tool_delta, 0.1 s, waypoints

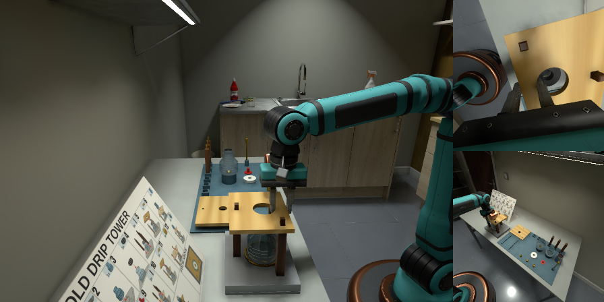R 135 386 631, 0 100 -1, -100 0 0, 31. Camera 562, -1 33 94, 100 2 0

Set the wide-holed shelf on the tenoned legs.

R500500500500500500518
